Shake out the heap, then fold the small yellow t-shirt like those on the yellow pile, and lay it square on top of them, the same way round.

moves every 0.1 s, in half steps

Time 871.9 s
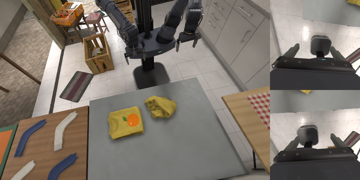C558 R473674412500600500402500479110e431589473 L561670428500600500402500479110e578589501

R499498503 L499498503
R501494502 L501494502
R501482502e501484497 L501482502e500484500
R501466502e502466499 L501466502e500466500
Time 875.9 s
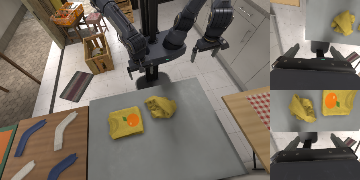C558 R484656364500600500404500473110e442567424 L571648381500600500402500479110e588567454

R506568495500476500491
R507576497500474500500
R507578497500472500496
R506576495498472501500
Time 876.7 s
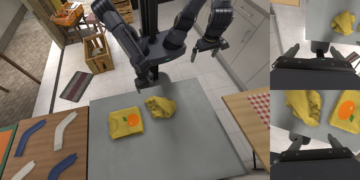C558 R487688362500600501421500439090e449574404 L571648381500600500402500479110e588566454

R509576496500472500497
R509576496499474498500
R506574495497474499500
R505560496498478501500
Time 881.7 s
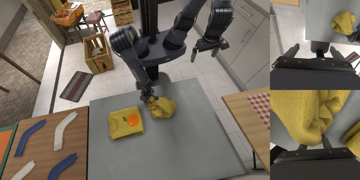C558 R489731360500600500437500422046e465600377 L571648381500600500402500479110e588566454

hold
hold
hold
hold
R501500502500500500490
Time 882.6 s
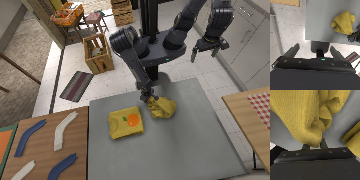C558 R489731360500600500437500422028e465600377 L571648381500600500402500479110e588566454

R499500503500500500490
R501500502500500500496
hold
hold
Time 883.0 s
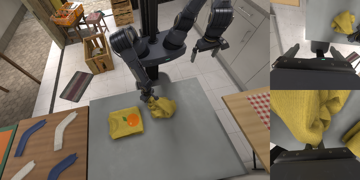C558 R489731360500600500437500422014e465600377 L571648381500600500402500479110e588566454

R501500502500500500493
R501500502500500500493
R498500501
hold
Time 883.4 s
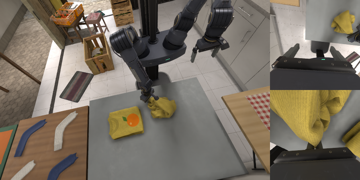C558 R489731360500600500437500422006e465600377 L571648381500600500402500479110e588566454

hold
hold
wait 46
R507482497497500499500
R516462493496502495500
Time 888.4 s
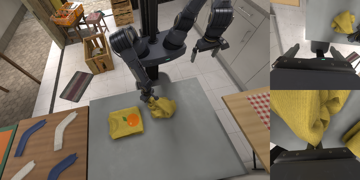C558 R489730360500600500437500422006e465599377 L571648381500600500402500479110e588566454

R527436488494504492500
R532420484492504492500
R536412482491504491500
R539408480491506491500
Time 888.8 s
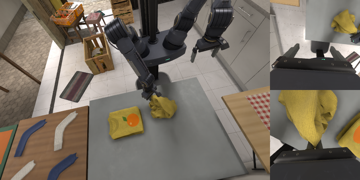C558 R496715356506600494435499424006e460589385 L571648381500600500402500479110e588566454

R536410482493506490500e468462541
R536410482491504491500e470464540
R533408481491506489500
R535406480488506488500
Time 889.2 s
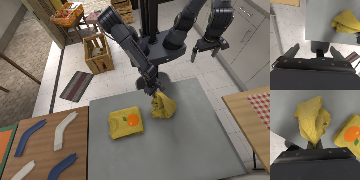C558 R502699353511599489433500426006e455581394 L571648381500600500402500479110e588566454

R532408479488506488500
R532408479486506489500
R532410479485508487500
R534406478485508487500
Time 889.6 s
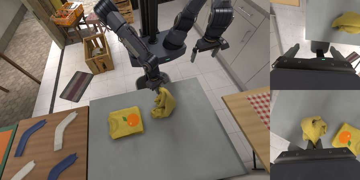C558 R509680348519596480429499429006e451575403 L571648381500600500402500479110e588567454

R532404479487508486500
R530408480488506488500
R529408481485506487500
R527406482485508487500
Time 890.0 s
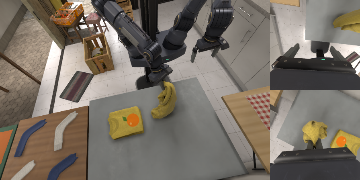C558 R516658343527591468425499434006e449571410 L571648381500600500402500479110e588567454

R525404482485508487500
R525404482486508489500
R524402485485506487500
R520402487485506487500
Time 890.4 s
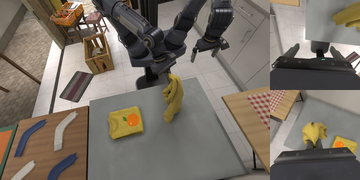C558 R522639339533584458422499438006e448568417 L571648381500600500402500479110e588567454

R517404488485506487500
R515402489484506488500
R515402489481504487500
R515400489481504487500
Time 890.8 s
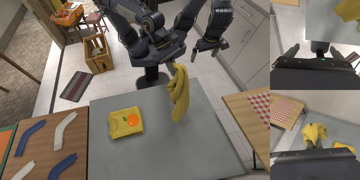C558 R524621336538577449419500441006e446567422 L571648381500600500402500479110e588567454

R513398490481504487500
R511400491482504488500
R512398492482504488500
R512396492481504487500
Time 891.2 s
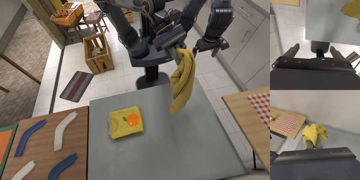C558 R528598334543565437418499443006e446566425 L571648381500600500402500479110e588567454

R510396493481504487500
R506402495483506486500
R505418498484504489500
R502440499488502492500
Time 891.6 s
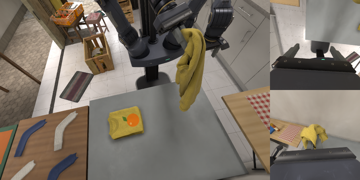C558 R529579332546553429416500446006e446565426 L571648381500600500402500479110e588567454

R500466500
hold
hold
hold
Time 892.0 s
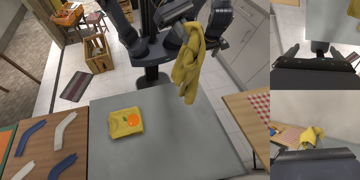C558 R529575332546550427416500446006e447565426 L571648381500600500402500479110e588567454

hold
hold
hold
hold
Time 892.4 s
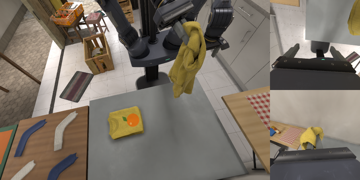C558 R529575332546550427416500446006e446565426 L571648381500600500402500479110e588567454

hold
hold
hold
hold
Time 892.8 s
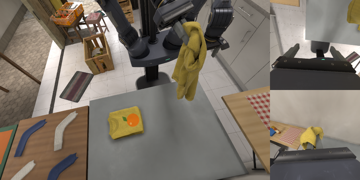C558 R529575332546550427416500446006e446565426 L571648381500600500402500479110e588567454

hold
hold
hold
hold
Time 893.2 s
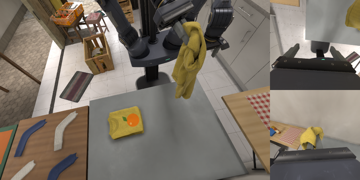C558 R529575332546550427416500446006e446565426 L571648381500600500402500479110e588567454

hold
hold
hold
hold
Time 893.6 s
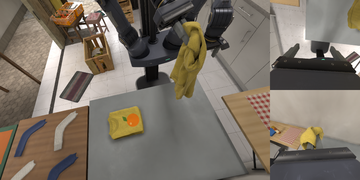C558 R529575332546550427416500446006e446565426 L571648381500600500402500479110e588567454

hold
hold
hold
hold
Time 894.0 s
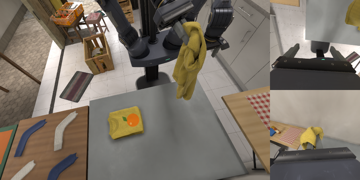C558 R529575332546550427416500446006e446565426 L571648381500600500402500479110e588567454

hold
hold
hold
hold
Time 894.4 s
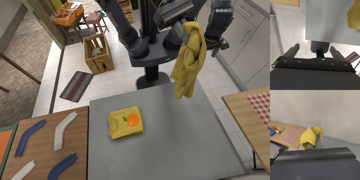C558 R529575332546550427416500446006e446565426 L571648381500600500402500479110e588567454

hold
hold
hold
hold
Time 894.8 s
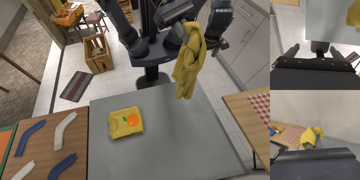C558 R529575332546550427416500446006e446565426 L571648381500600500402500479110e588567454

hold
hold
hold
hold
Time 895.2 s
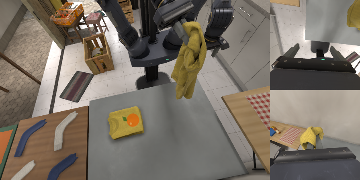C558 R529575332546550427416500446006e446565426 L571648381500600500402500479110e588567454

hold
R499502507505500502500
R498508510511500506500
R497514517518500512500
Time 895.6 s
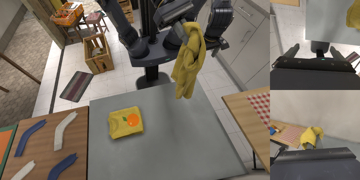C558 R529576333545554429416500446006e447565425 L571648381500600500402500479110e588567454

R494518520522500514500
R493518523524500515500
R492518521524502515500
R494518520525500517500
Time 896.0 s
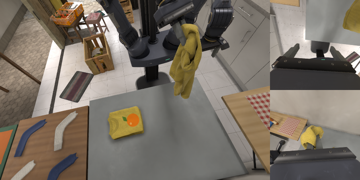C558 R528580336539569439416500447006e451566422 L571648381500600500402500479110e588567454

R492520521525500517500
R492520521527500516500
R491518524527500516500
R493518523525500517500
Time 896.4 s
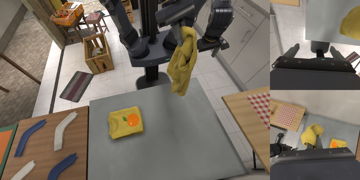C558 R527584340530584454416500446006e457567416 L571648381500600500402500479110e588567454

R493518523524500515500
R493518523524500515500
R491516524524500515500
R493516523525502517500
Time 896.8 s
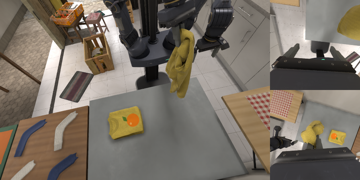C558 R525588345520593469416500446006e464569411 L571648381500600500402500479110e588567454

R493514523525502517500
R493512518521500513500
R494508516515500509500
R495504509509500505500
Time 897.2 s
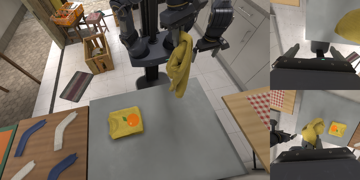C558 R524591348510598484415500447006e471572407 L571648381500600500402500479110e588566454

R498500505
hold
hold
R498548501
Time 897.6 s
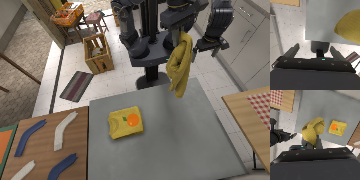C558 R524591349509599486415500447006e472572406 L571648381500600500402500479110e588566454

R499600503
R497628503
R497622503e456498504
R497584503
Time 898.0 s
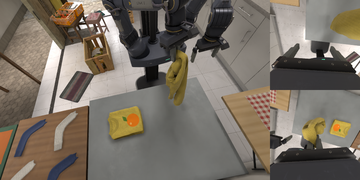C558 R524611349509599485415500447006e462570409 L571648381500600500402500479110e588567454

hold
R499462503
R499408503
R501376502
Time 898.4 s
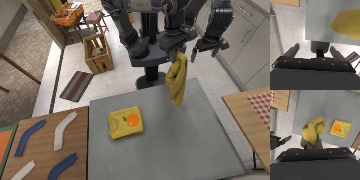C558 R524610348509598485415500447006e462571409 L571648381500600500402500479110e588567454

R501372502
R499404503
R499452503
R499520503
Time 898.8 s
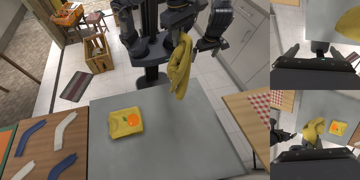C558 R524591349510598486416500446006e472572406 L571648381500600500402500479110e588567454

R498580501
R496616502
R497628503
R497602503
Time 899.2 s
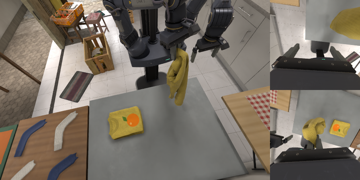C558 R524611348509599485415500447006e462570409 L571648381500600500402500479110e588567454

R497554503
R499490503
R499426503
R501386502
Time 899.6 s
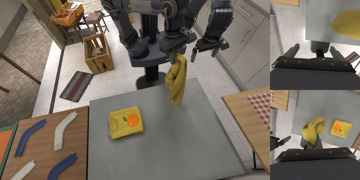C558 R524612348509598485415500447006e462570409 L571648381500600500402500479110e588567454

R501372502
R499384503
R500432504
R499492503
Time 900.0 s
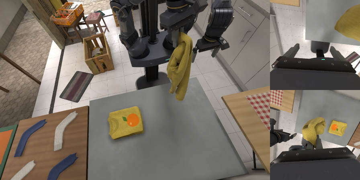C558 R524591349510598485415500447006e472572406 L571648381500600500402500479110e588567454

R498558501
R497602503
R497626503
R497616503e460498503
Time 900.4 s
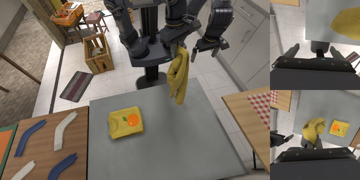C558 R524608348509599485415500447006e463570409 L571648381500600500402500479110e588567454

R499578503
R499518503
R499448503
R500398504
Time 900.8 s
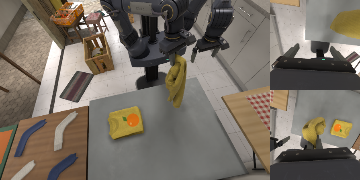C558 R524615348509599485415500447006e461571409 L571648381500600500402500479110e588567454

R501372502
R501374502
R499414503
R497460503
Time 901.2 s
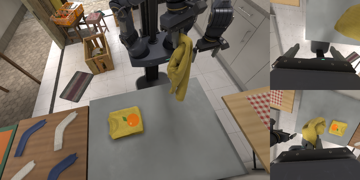C558 R524591349510598485416501447006e471572406 L571648381500600500402500479110e588567454

hold
R496500502
hold
hold
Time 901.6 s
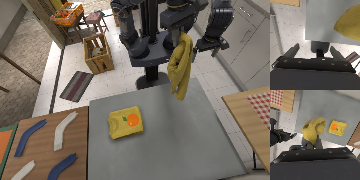C558 R524591349509599486415500447006e472572406 L571648381500600500402500479110e588567454

hold
hold
hold
R497500503
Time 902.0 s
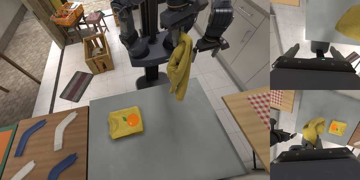C558 R524591349509599485415500447006e472572406 L571648381500600500402500479110e588567454

hold
hold
hold
hold
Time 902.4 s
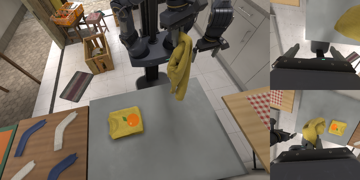C558 R524591349509599485415500447006e471572406 L571648381500600500402500479110e588567454

hold
R499498503
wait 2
L500500500500500504500
L498502496497500512495
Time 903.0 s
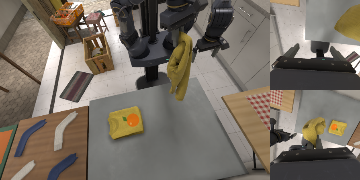C558 R524591349509599485415500447006e471572406 L571648381499600500402499479110e588567454

L499506492495500522500
L500508489493500529492
L502508486491500535500
L500508485490500537488
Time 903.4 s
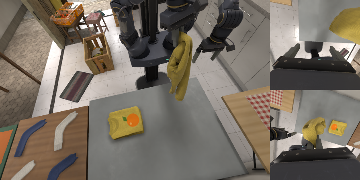C558 R524591349509599485415500447006e471572406 L571650378480598496404479480102e591567455

L500506485490500537500
L500506485492500536497
L500506485492500536500
L500506485492500536497
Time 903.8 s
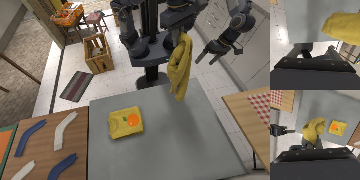C558 R524591349509598485415500447006e471572406 L572651375455589491413454481095e595569453

L502506486492500536500
L502504486490500537496
L501504487490500537500
L502502486492500536497
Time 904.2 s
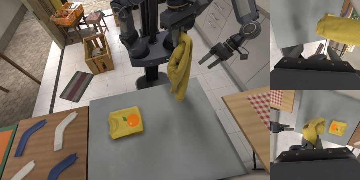C558 R524591349509598485415500447006e471572406 L572652371433573486428432485088e600573448

L502502486493500538500
L502502486493498538497
L503504488490498537500
L503502488490500537500
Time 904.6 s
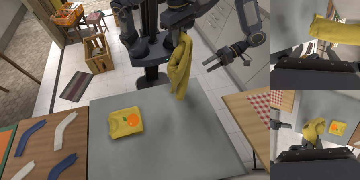C558 R524591349509599485415500447006e471572406 L573653368417552482449415489082e607579443

L504502489492500532500
L504500489495500524500
L500498496496500515500
L497498499499500507497
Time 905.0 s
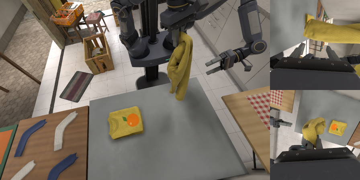C558 R524591349509599485415500447006e471572406 L574654366408535480466406493082e613586438

L497498503499500503497
L499498503500500500497
hold
L498500501500500500497
